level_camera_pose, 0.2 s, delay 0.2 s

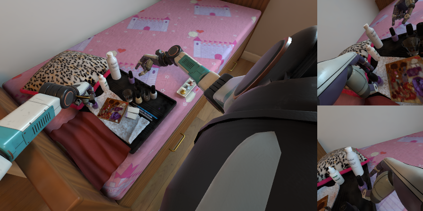R -104 530 616, -70 63 -33, -42 0 91, 21, tips 15 20 122, 15 75 123, 6 37 86, -9 32 78, -19 33 71. L -307 536 427, 3 99 11, 14 11 -98, 36, tips 15 -22 121, 24 -73 123, 6 -73 123, -8 -31 78, -18 -32 70. Camera 615, 0 81 59, 100 0 0
R474632404430563467458500591021t500500500i500500500m500500500r500500500l500500500 L423634357503599511514511402036t500500500i500500500m500500500r500500500l500500500

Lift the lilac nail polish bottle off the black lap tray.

R470637404430563467458500591021i499500500r500499499l501500500 L423623355503599511505511401036r500500499
